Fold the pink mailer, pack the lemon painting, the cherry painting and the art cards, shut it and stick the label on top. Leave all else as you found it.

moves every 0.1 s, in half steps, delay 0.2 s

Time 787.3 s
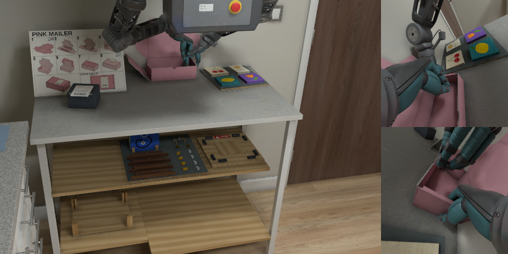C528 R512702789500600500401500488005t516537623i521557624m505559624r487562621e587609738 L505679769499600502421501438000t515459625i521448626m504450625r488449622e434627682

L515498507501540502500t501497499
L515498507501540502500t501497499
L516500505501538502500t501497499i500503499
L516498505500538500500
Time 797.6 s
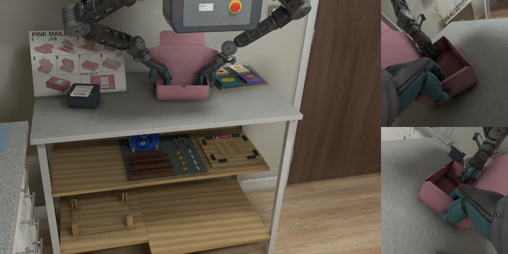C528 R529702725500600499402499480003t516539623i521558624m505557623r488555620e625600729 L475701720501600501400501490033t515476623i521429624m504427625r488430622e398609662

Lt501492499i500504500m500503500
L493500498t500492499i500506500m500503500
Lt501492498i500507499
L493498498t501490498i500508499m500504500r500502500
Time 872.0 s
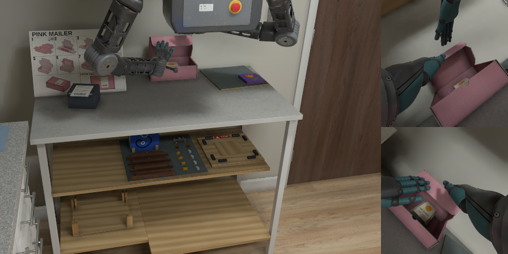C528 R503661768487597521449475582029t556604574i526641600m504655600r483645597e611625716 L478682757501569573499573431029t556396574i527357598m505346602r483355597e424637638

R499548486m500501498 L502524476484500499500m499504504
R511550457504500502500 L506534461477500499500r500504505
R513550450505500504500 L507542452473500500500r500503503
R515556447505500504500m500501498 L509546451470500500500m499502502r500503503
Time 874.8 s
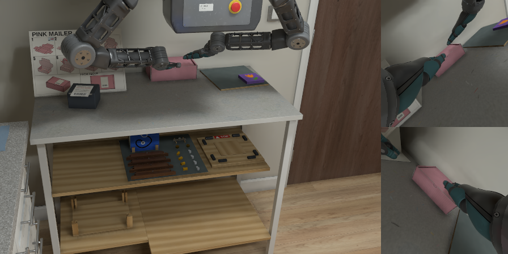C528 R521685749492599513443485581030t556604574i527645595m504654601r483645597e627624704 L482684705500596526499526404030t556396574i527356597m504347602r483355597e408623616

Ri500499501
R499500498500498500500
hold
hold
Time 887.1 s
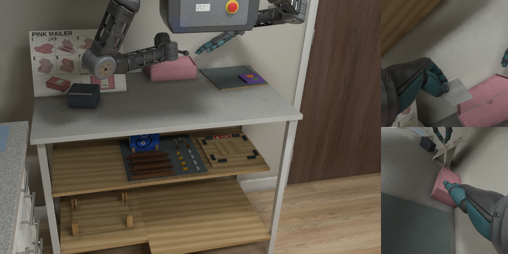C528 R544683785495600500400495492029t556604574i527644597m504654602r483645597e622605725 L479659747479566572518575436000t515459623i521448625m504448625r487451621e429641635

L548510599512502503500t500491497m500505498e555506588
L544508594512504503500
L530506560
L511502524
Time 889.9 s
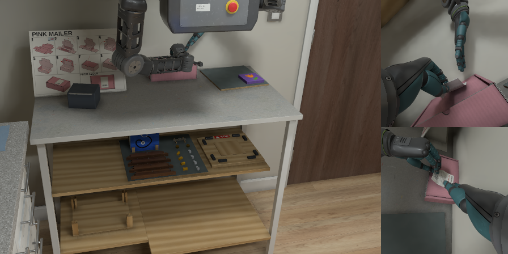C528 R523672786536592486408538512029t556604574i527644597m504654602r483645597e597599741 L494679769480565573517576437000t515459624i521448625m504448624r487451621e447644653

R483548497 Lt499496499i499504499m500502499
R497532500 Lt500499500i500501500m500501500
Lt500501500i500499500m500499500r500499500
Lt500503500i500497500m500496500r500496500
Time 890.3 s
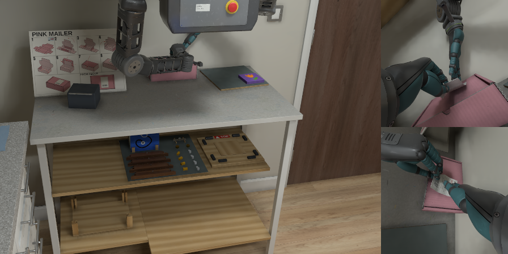C528 R517681785536592486408537512030t556604574i527644597m505654601r483645597e591602740 L494678769480565573517576437000t515459624i521448625m504449624r487451621e447644653

Lt500505500i500495500m500494500r500494500
Lt500519500i500484500m500487500r500480501
Rm498499501 Lt500527499i500479500m500484500r500477501
Lt500526498m500486500
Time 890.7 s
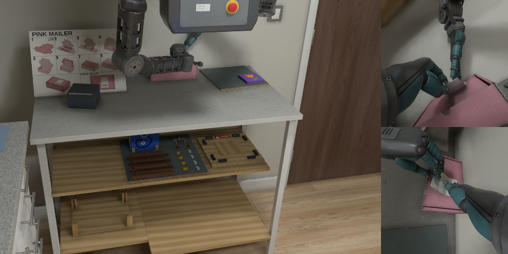C528 R517682785535593487407536512029t556604574i527644597m506654602r483645597e591602740 L494678769480565573517576437005t515464624i521444625m504444624r487446621e447644653

Lt500519498m500488501r500490500
R503504498499500496500m497499501 L500500497497500500500t500512499
Rm497499501 Lt501505500
Lt500502500i500499500
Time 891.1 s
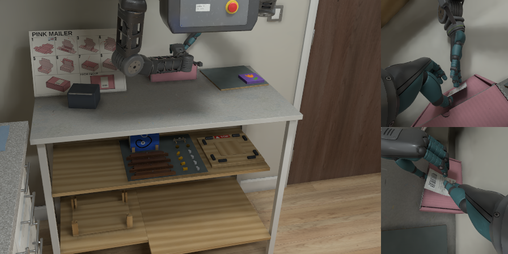C528 R516682785535593487407536511030t556604574i527644597m506654601r483645597e591603740 L494678769480565573517576437051t515491623i521425625m504426625r487424622e447644653

Rm496499502 Lt500498500
R503502500m496498502 Lt500491501
Rm496498503 L500500500t500490501
Rm496499502 Lt500492501
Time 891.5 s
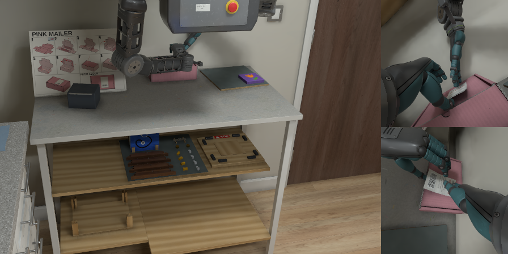C528 R516682784535593487408536511030t556604574i527644597m505655601r483645597e591602740 L494679769480566573517575436054t515493623i521424625m504424625r487423622e447644653

Rm497498503
Rm497496504
Rm497494505 L500500497
Rm497496504 L504496485
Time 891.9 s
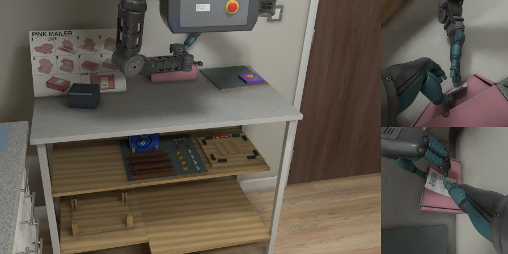C528 R516682785535593487407536511030t556604574i527644597m505654602r483645597e591602740 L494679769480566573517575436045t516484624i521424625m504424625r487423622e447644653

Rm497498501 L509492468
Rm497499501 L516484444
R504506499 L519472424500502500500t499506500i500493500m500493500r500493500e479504451
R504512499m497498503 L509460411492504499500t499518500i500481500m500481500r500483500e462500439
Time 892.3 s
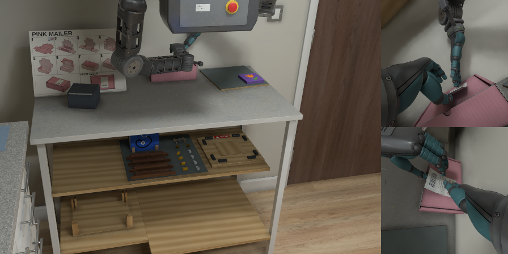C528 R516682785535593487407536511029t556604574i527644597m504653602r483645597e591603740 L495677765480566573517575436045t516483624i521424625m504424625r487423622e446645649

R503516500m497498503 L493456410483508497500t500526500i500472499m500473500r501477501e450494432
R504516499 L472462411478510497500t500522499m500477500r501481500e437484428
R503510498m496497504 L453472413478510497500t500513499e423476430
R502478493m495497503 L437482418478510497500r500493499e414464434
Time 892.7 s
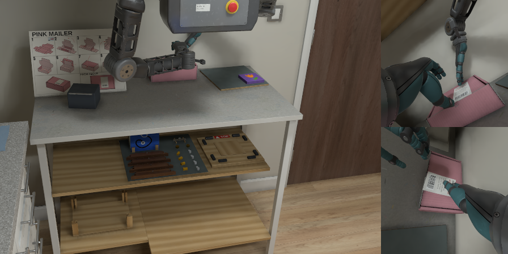C528 R516683785534593487407535511030t556604574i527644597m506655600r483645597e591603740 L496670748484572568516570430088t515504625i521400625m504402626r488403623e436644636

R504450492498500494500m495498502 L430488422476510495500e409454441
R508460487501494504500m497497502 L425492426475510496500e405442446
R511492482505488516500m502501499 L427492427476508498500e404432451
R515520474505486524500m503501499 L427494425478508497500e404420457
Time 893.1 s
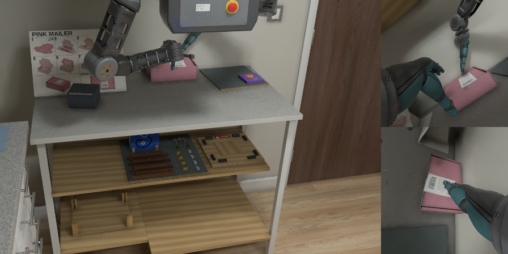C528 R517677784534593487407535511029t556604574i527644597m501652603r483645597e595601740 L484667731491582556512557419096t515512623i521395624m504394626r488394622e418635623

R513522478507484527500 L433492430478508497500
R512524479507484527500 L455496456486506498500
R512524479506484528500 L483498480
R510524480506484528500
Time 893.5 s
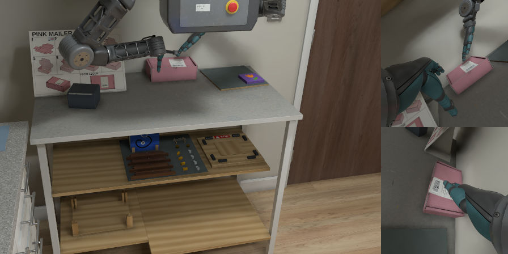C528 R519680780519598495402519502029t556604574i527644597m504653602r483645597e605604735 L470665716496590543508543410096t515512623i521395624m504394626r488394622e401620616

R506522481506484525500
R502516486505490516500
hold
hold
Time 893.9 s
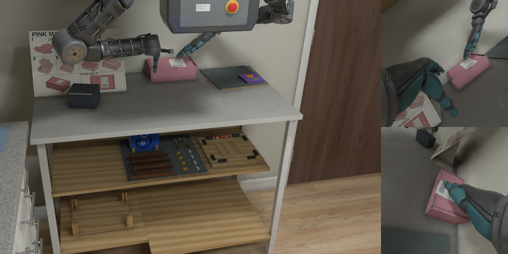C528 R520684776501600500400501492029t556604574i527644597m504653602r483645597e611608730 L469665715496590543508543410096t515512623i521395624m504394626r488394622e401619616

hold
hold
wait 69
R511520474500498500500
R520540453
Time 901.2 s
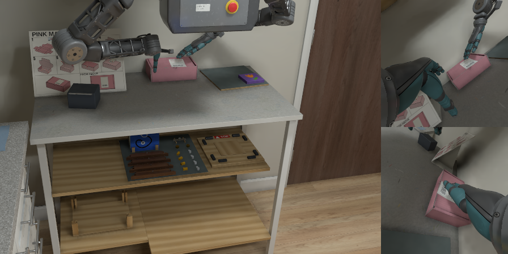C528 R520685776500600500400500492029t556604574i527644597m504653602r483645597e611608730 L469666715496590543508543410096t515512623i521395624m504394626r488394622e401619616

R520556456
R505552484
R499534498
R500512497
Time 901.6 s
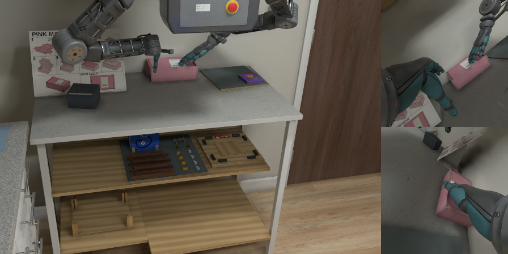C528 R522693770499600501400499491031t556604574i527644597m504656599r483645597e614612726 L469665715496590543508543410096t515512623i521395624m504394626r488394622e401619616

R502472496e508480511
R500436497i500498502r500499501e519464516
R501438502499500496500m501497504
Rm501499501
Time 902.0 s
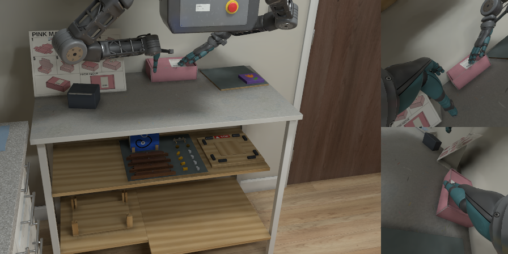C528 R522688769499600500400499491029t556604574i527643597m504654602r483645597e616609727 L469666715496590543508543410096t515512623i521395624m504394626r488394622e401619616

hold
Ri500501500m500501499
hold
hold
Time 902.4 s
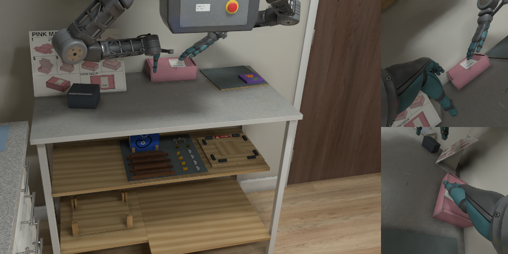C528 R523685769500600500400500491029t556604574i527643597m505653602r483645597e617607727 L469665715496590543508543410096t515512623i521395624m504394626r488394622e401619616

hold
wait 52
R505506504513500500500
R512514509527500503500
R516520508535500504500 L500500500
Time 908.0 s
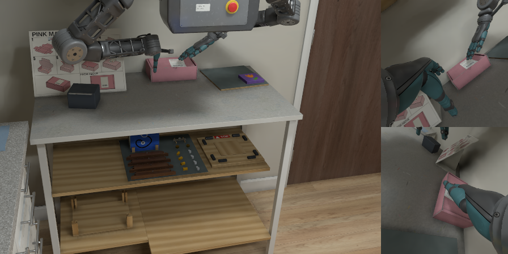C528 R523685769500600500400500491030t556604574i527644597m504654602r483645597e617607727 L469665715496590543508543410096t515512623i521395624m504394626r488394622e401619616

R514520509535500504500
R508524507531500502500
R505532504527500503500
R500538500
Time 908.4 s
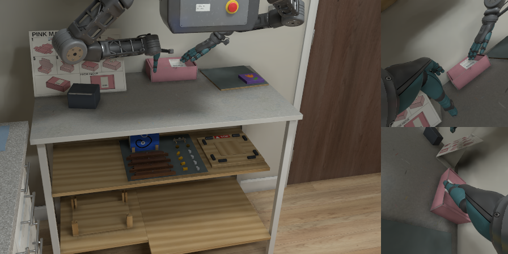C528 R525688772498597523400500491030t556604574i527644597m504654602r483645597e622608723 L469665715496590543508543410096t515512623i521395624m504394626r488394622e401619616

R502538499506498501500
R500526500i501497503m500500499
Ri502497504m500499501
R502516496
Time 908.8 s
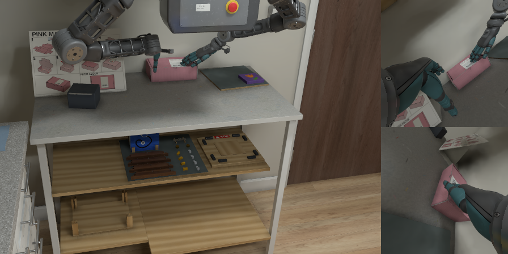C528 R525694773495594532400498490032t556604574i525647593m504655600r483645597e622610721 L469665715496590543508543410096t515512623i521395624m504394626r488394622e401619616

Ri504495506m501498503
Ri504494507m501497504
Ri504493507
Ri505493508m502497503
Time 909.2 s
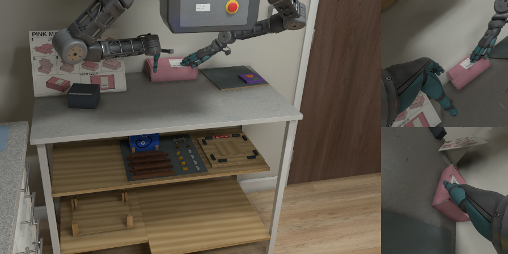C528 R525694773493594532401496490032t556604574i525648592m503655600r483645597e622610721 L469666715496590543508543410096t515512623i521395624m504394626r488394622e401619616

Ri505494507
R503514498500500490500i506494506m502497503
Ri505494507m501496504
Ri505493507
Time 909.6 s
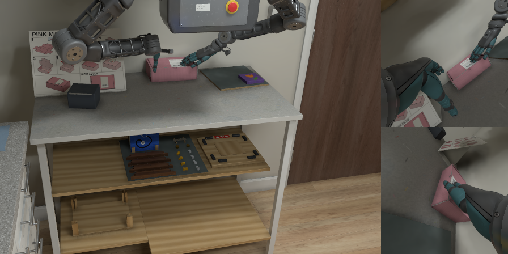C528 R525694773493594532401496491032t556604574i525647592m504655600r483645597e622610721 L469665715496590543508543410096t515512623i521395624m504394626r488394622e401619616

Ri505493508m501496505
Ri505492509m501496505
R506516495503500490500i505492509
R511520494510500490500i505492509
R514524495516500491500i505492510m500496505
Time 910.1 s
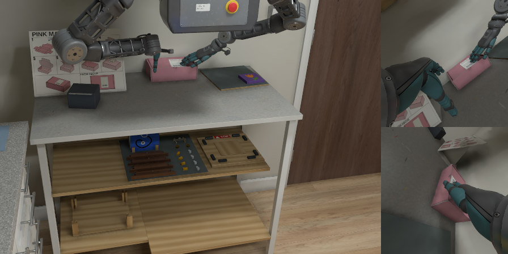C528 R525694773493594533401495491031t556604574i527646593m505654601r483645597e622610721 L469665715496590543508543410096t515512623i521395624m504394626r488394622e401619616

R515526494517500490500i505491510
R515524494514500489500i506490512m500495506
Ri506486516m500495505
R512522496i507485516m501494506
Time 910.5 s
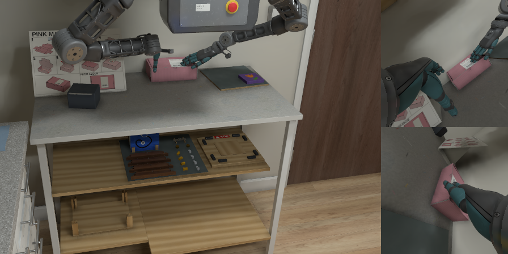C528 R525694773491590543401494491032t556604574i525648591m504654601r483645597e624612718 L469665715496590543508543410096t515512623i521395624m504394626r488394622e401619616

Ri508484517m501495505
Ri508483517m502495505
Ri509483517m502496504
Ri509482517
Ri509482517m502496504
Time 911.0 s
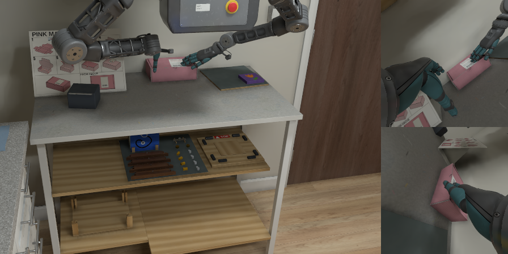C528 R525694773490589544401493491030t556604574i525646593m504652603r483645597e624612718 L469665715496590543508543410096t515512623i521395624m504394626r488394622e401619616

Ri510482517
Ri510481518m502498503
Ri510480518
hold
Rm501498502
Ri509479518
R513512498493498483500i509478519
R510496497484498482500i509477519m500499500
R507480500480498483500i509478518m500501499
R503474500478498484500m499503497
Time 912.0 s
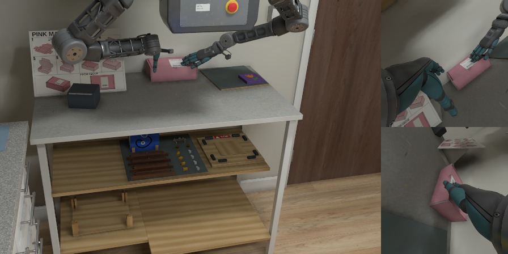C528 R525693773490591541401493491028t556604574i527643597m505651605r483645597e624610720 L469665715496590543508543410096t515512623i521395624m504394626r488394622e401619616

R486476525485498486500i505485511
R464480556i503489507e446496542
R454500569499500496500i500495503e434504542
R458520561i498501500e433514530
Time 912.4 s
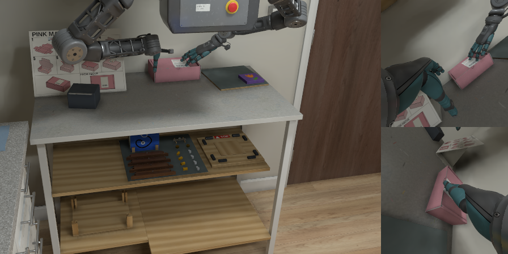C528 R523688776496596529400499491020t556604574i536625612m505653602r483645597e619608725 L469665715496590543508543410096t515512623i521395624m504394626r488394622e401619616

R476540535i495510493
R492552516i494509494
R501548502i494507495
R502530496i496502498
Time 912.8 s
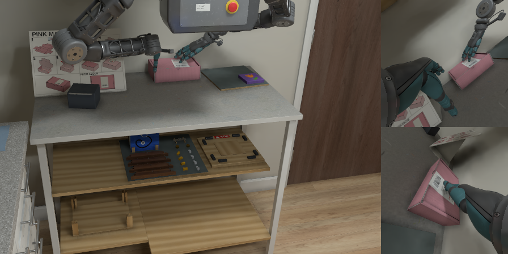C528 R516691786495596529400497490025t556604574i534634605m504653602r483645597e609611729 L469665715496590543508543410096t515512623i521395624m504394626r488394622e401619616

R504490495i496500500
R506450491
R528430474497504492500i498499502
R559434452489508496500i501501500
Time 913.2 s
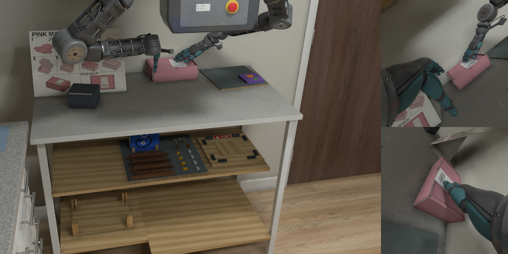C528 R516692786495596528400497490029t556604574i526643597m504654602r483645597e610610729 L469666715496590543508543410096t515512623i521395624m504394626r488394622e401619616

R586456431483510497500
R593464431482510499500
R598472438482510499500i501501498e587448456
R600478441482510499500e580444453
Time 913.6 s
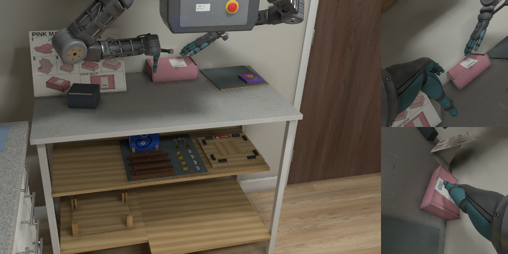C528 R528680776498598522400499496029t556604574i526644597m504653602r483645597e627602723 L469665715496590543508543410096t515512623i521395624m504394626r488394622e401619616

R603480444483510500500
R603480444481510501500i500501498
R603480444481510501500
R601480445483510500500
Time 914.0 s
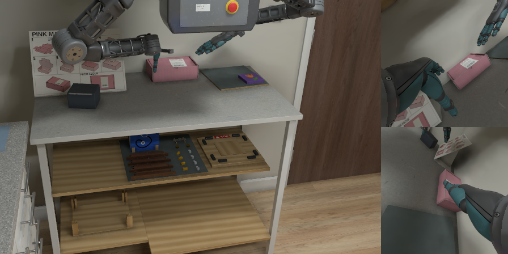C528 R549675764500599511400499502029t556604574i527642599m504653602r483645597e643591712 L469665715496590543508543410096t515512623i521395624m504394626r488394622e401619616

R570486461487506500500
R531494482
R500500497497500500500
R498502501
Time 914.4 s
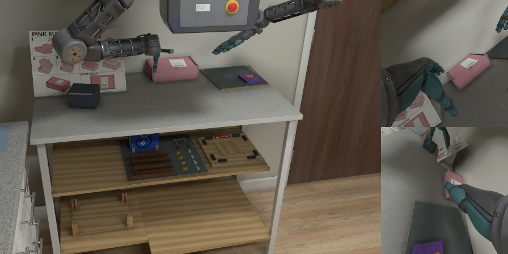C528 R566671754500600500400500508028t556604574i526641600m504653602r483645597e651581704 L469665715496590543508543410096t515512623i521395624m504394626r488394622e401619616

hold
hold
hold
hold
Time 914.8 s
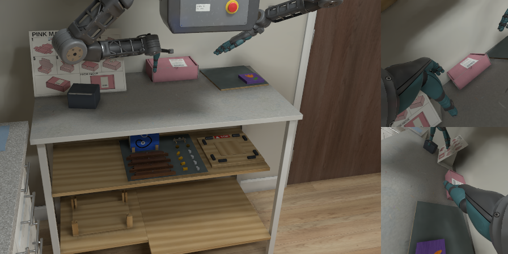C528 R566672754500600500400500508028t556604574i526641600m504653602r483645597e651581704 L469665715496590543508543410096t515512623i521395624m504394626r488394622e401619616

hold
hold
hold
hold
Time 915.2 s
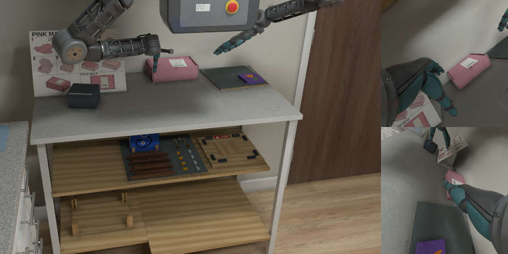C528 R566672754500600500400500508028t556604574i526641600m504653602r483645597e651581704 L469665715496590543508543410096t515512623i521395624m504394626r488394622e401619616

hold
hold
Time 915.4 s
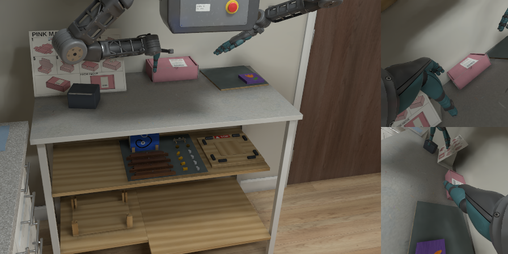C528 R566672754500600500400500508028t556604574i526641600m504653602r483645597e651581704 L469665715496590543508543410096t515512623i521395624m504394626r488394622e401619616

hold
hold
hold
hold
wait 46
done
